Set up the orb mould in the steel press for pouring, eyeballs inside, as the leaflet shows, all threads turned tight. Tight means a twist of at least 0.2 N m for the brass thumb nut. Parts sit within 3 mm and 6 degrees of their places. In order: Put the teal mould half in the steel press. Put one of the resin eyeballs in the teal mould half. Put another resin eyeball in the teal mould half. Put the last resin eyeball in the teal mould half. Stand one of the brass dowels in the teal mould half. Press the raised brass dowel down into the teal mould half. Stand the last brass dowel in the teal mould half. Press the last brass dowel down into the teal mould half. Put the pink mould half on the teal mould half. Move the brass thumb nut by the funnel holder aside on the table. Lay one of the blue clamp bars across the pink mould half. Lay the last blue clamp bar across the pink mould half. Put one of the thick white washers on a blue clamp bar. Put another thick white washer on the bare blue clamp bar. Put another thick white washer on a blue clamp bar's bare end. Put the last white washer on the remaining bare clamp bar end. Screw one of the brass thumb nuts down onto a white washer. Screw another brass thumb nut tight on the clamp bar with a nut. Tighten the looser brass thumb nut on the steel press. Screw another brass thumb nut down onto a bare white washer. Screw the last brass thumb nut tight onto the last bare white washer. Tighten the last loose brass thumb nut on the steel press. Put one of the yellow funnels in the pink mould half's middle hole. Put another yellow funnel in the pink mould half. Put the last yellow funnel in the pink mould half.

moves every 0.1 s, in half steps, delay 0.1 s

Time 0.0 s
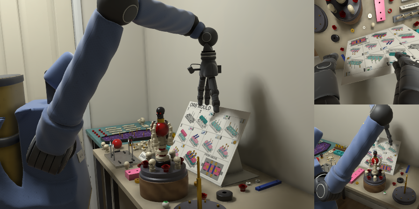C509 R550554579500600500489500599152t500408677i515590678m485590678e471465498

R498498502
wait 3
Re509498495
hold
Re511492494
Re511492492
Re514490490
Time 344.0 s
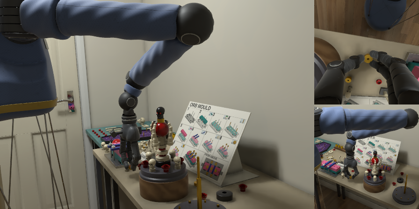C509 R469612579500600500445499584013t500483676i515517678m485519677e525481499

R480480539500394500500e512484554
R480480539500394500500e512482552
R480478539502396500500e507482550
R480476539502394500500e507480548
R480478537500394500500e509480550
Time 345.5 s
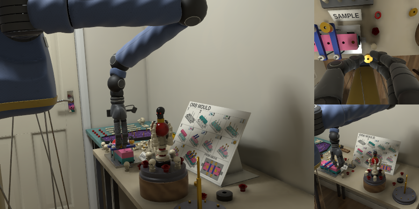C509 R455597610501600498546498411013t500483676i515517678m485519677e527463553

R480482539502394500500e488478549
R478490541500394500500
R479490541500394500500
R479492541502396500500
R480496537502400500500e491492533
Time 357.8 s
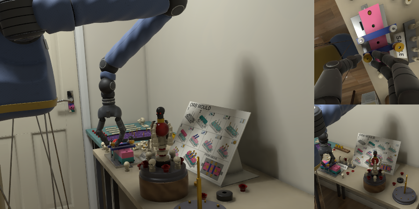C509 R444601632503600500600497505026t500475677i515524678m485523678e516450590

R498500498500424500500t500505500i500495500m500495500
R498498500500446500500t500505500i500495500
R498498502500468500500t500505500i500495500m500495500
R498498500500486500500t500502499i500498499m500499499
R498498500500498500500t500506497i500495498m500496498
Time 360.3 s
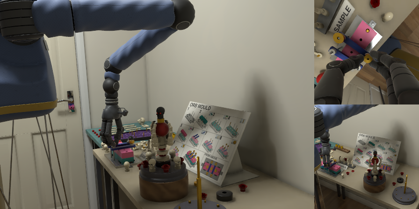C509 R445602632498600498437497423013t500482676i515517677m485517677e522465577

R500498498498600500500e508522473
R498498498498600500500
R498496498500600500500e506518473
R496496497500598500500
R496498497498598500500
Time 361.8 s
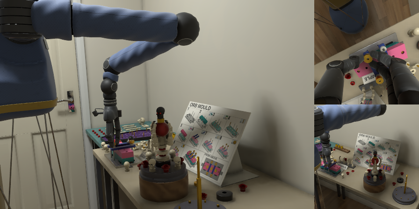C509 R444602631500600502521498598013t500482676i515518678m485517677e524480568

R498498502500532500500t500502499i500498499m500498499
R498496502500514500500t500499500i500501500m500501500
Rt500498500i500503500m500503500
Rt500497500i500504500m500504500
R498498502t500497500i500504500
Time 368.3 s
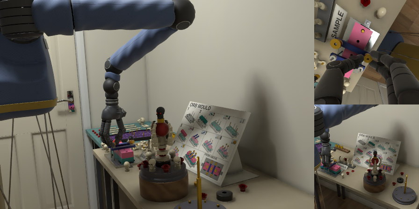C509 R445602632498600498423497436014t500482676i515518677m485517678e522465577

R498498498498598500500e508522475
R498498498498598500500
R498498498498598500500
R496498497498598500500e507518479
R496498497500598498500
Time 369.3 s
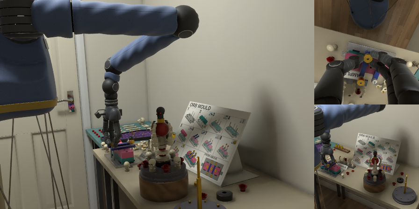C509 R445602631499600502453498588014t500482676i515518677m485517678e524473570

R494498501500596500500
R494498501498592500500
R496498501498576500500e500512498
R496498501500554500500t500507497i500495498m500493497
R498496502500532500500t500502499i500498499m500498499
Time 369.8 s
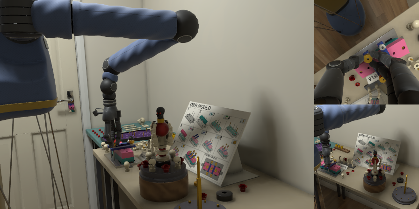C509 R444602631501600502532498595014t500482676i515518677m485517678e523477570

R498496502500516500500t500499500i500501500m500501500
R498498502t500498500i500502500m500502500
Rt500497500i500504500m500503500
Rt500497500i500504500m500504500
hold
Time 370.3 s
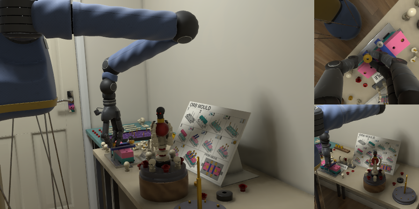C509 R444602631501600502547497588019t500479676i515520678m485520678e523478570

R498498502500496500500t500498500i500501500m500503500
R498498502500478500500
R498498500500454500500t500499500e501492494
R500496500500430500500t500499500
R500494500500412498500i500501500e505482493
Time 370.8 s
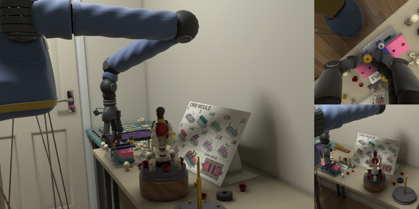C509 R444602631501600503531497595025t500476676i515523678m485523678e524477570

R500494500500406500500
R500498502500406500500e505478495
R502498502502406500500
R501498504502404500500
R499498504500404500500e502484500
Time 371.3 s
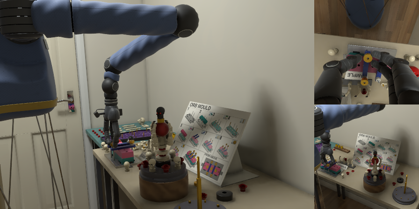C509 R445601631499600502450497587026t500475676i515524678m485523678e524472570

R499498504500404500500
R497498504500404500500e498478510
R497498504502404500500
R497498504502402498500
R497498504500400498500e493478517
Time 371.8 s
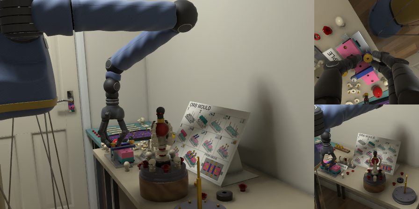C509 R446601632497600500400497508026t500475676i515524678m485523678e523466574

R495498503500400500500e493472521
R495498503500402500500
R497496504500400500500
R495500503500400500500e490478523
R495496503502400500500
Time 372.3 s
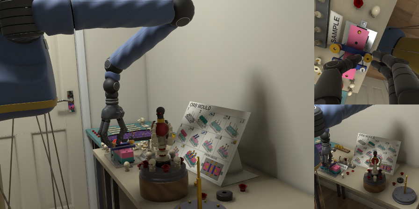C509 R445601632498600498433497426026t500475676i515524678m485523678e520459581

R494498501502398500500
R494500501502398500500e489480521
R494498501500396500500
R494496501500396498500
R494498501502398500500e489476517
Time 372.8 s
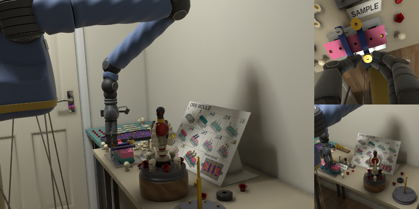C509 R445601632500600497512497401026t500475676i515524678m485523678e518454586

R494498499502400500500
R496498497500402500500
R496498497500400500500
R496498499500400500500e492478511
R496498497502400500500
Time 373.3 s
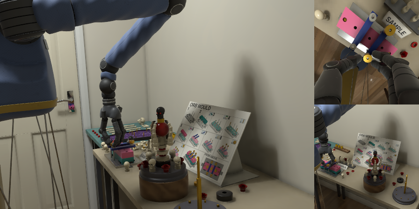C509 R444601632502600499591497458026t500475676i515524678m485523678e514447592

R496498497502402500500
R498500498500404500500e498482500
R498502498500406500500t500502500i500498500m500497500
R498500498500420500500t500504500i500496500m500495500
R498498500500440500500t500504500m500495500e498488500
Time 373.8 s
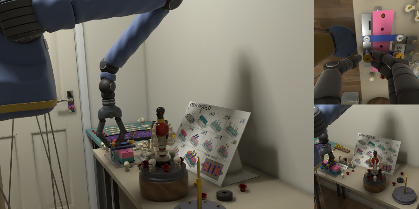C509 R444602631502600501590498543024t500476676i515523678m485522678e513443594

R498498500500464500500t500504500i500496500m500495500
R498498502500484500500t500504500i500496500m500495500
Rt500504500i500496500m500499500
R498498502500506500500t500499500i500499500m500499499
R496500501500526500500t500504498i500498499m500496498
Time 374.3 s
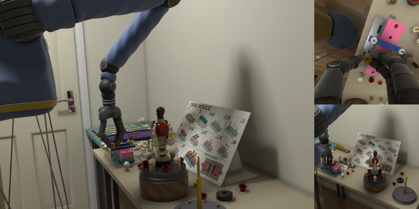C509 R444602631502600501578498562016t500480677i515519678m485518679e512442594

R496500501500546500500t500508497i500496498m500493497
R495498503500568500500m500493498e521548471
R497498504498586500500t500508497i500495498m500492498e526558464
R499498504498598500500t500508497i500494498
R499498504500598498500t500509496m500491497
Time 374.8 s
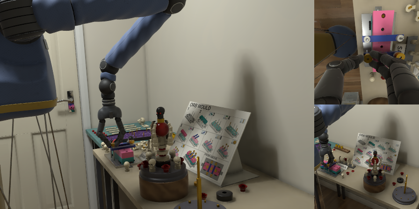C509 R444602631502600500598498519013t500482676i515518677m485517678e516449590

R497498504500598498500t500510496i500494498e508522487
R499498504498600500500
R499498504498600500500t500510496
R499498504500600500500e509518483
R501498504500602500500
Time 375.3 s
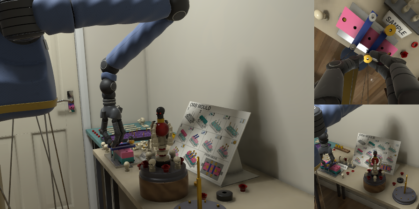C509 R444602632502600498569497428013t500482676i515517677m485516678e518457586

R502498502498604500500
R502498502498604500500
R502498502498602498500e510524477
R502498500498604498500
R502498500500604500500e512520472
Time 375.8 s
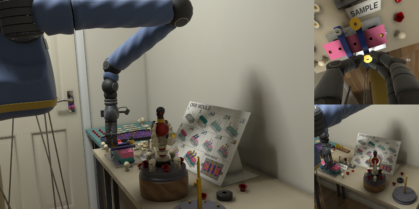C509 R445602633499600497491497400013t500482676i515517677m485517678e520462581

R500498500500604500500
R500498498498604500500
R500498498498600500500
R500498498500598500500
R498498498500600500500e506518473
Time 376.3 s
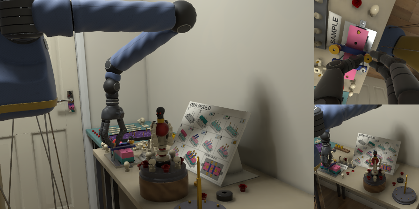C509 R445602632497600498414497449013t500482676i515517677m485517678e523468574

R498498498498598500500
R498498498498596500500
R496498497498594500500e505520481
R496498497498592500500e501500494
R496496499498592500500e500494498
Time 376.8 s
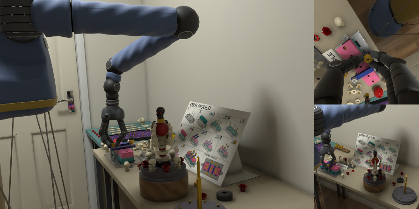C509 R445602631497600501410497543012t500482676i515517677m485517678e524473569

R496498499500594500500
R494498499500594500500e502514488
R494498499498594500500
R494498501498596500500
R494498501498594500500e501518494
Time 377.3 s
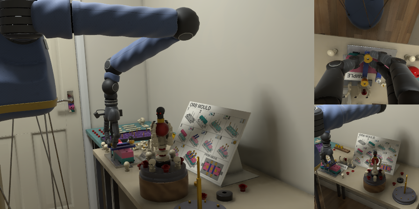C509 R445602631499600503466497594013t500482676i515518677m485517678e524475569

R496498501498592500500
R496498501500580500500
R496498501500560498500t500508497m500492497e500506500
R498498502500536498500t500503499i500498499m500497499
R498498502498518500500t500499500i500501500m500501500
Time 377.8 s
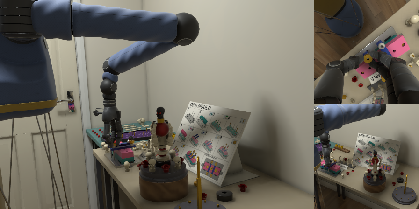C509 R444602631501600503539497592013t500482676i515517677m485517678e524479569

Rt500498500i500502500m500502500
R498498502500502500500t500497500i500503500m500503500
Rt500497500i500504500m500504500
Rt500497500
R498498502500498500500m500503500
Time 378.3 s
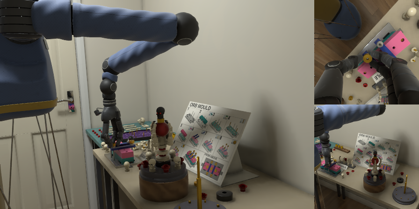C509 R444602631501600502547497588020t500478676i515521677m485520678e524479570

R498498500500480500500t500498500i500502500m500503500
R500498500500458500500t500498500
R500496500500434500500
R500494500500416500500e503484490
R500494502500406500500
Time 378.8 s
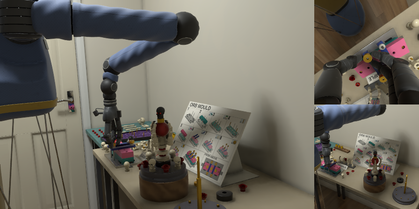C509 R445602631500600502512498599026t500475676i515523677m485524678e524478569

R501496504502404500500e501480494
R502500502502404500500
R500498502502404500500
R500498502500404498500e501480504
R499498504500404498500
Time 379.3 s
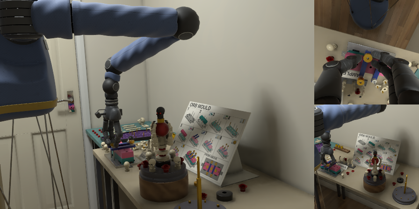C509 R445602631498600502438497578026t500475676i515523677m485524678e524474568

R497498506500406500500e498476510
R495498503500406500500
R497498504502402500500
R497498504500400500500
R497498504500400500500
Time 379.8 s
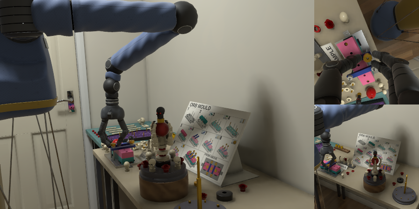C509 R445602632497600500400497502026t500475676i515523677m485524678e523469573

R495498503500400500500e492472523
R495498503502400500500
R495496505502400500500
R496498501500400500500e493474519
R494500501500400498500
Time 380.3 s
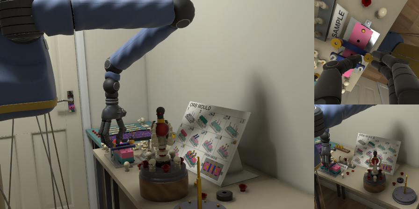C509 R445601633498600498438497421026t500475676i515523677m485524678e521462579

R493498503502400498500
R494498501502400500500e491474517
R494498499500400500500
R494496499500400500500
R494498499500402500500
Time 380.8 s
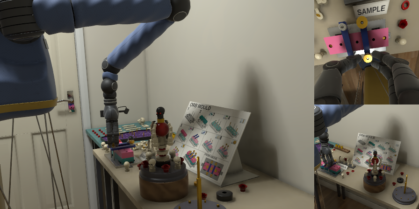C509 R444602633501600498526497403026t500475676i515523677m485524678e518455586

R494498499502400500500e495480507
R496498497502400500500
R498498498500402500500
R496500497500402500500e493480509
R496502497500402500500
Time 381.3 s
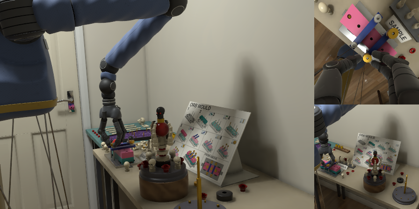C509 R444602632502600499595497470026t500475676i515523677m485524678e515449591

R498500498500406500500
R500498498502406500500
R500498498502412500500e499484496
R498498498500430500500
R496498499500452500500t500504500i500496500m500495500
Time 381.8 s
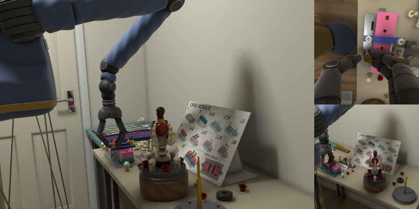C509 R444602631502600502586497550026t500475676i515523677m485524678e514445592

R498498502500476500500
Ri500496501m500495500
Rt500504501i500496501m500495500
Rt500504500i500501500m500495500
Rt500499500m500498500
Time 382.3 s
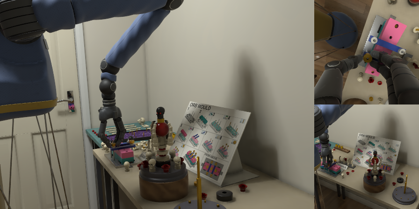C509 R444602631502600502577497563018t500479676i515520678m485519678e514444592

Rt500509496i500491497m500492497
Rt500520490i500481493m500484493
Rt500521491
Rt500523490i500481493m500483493
Rm500485494
Rt500522490
hold
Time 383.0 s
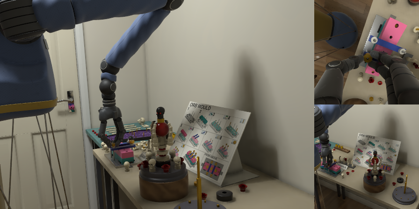C509 R444602631502600502578497563012t500482676i515519678m485514677e514444592

R496496501500508500500
R495496503500530500500
R495498503498554500500t500523489i500479492m500484493
R495498505498578500500t500527486i500477490m500482491e505512497
R495496505500592500500t500530484i500475488m500480490
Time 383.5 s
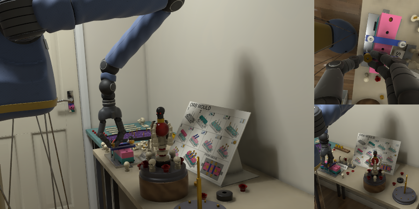C509 R444602631502600501592498539012t500482676i515518678m485514677e514446592

R497496506500596500500t500531483i500474488m500479490
R497496506498596500500e508518489
R499496506498598500500
R499496506498600500500
R501496506500602500500e511516479
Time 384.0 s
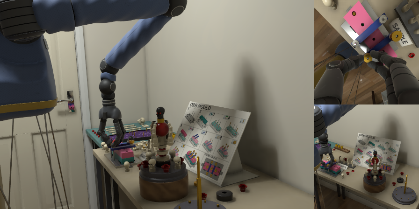C509 R444602632502600499589498454011t500482675i515518677m485513676e515451590

R501496504500602498500
R501496504498600498500
R503496505498600500500
R504496503500602500500e515522468
R504496501500600500500
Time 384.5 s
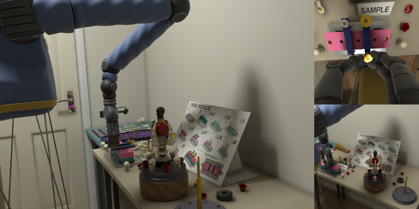C509 R444602633500600497507497400011t500482675i515518677m485513676e519458585

R504496501498600500500
R504496501498602500500e513524468
R502496498500602500500
R502496498500600500500e513520470
R503496496498602500500
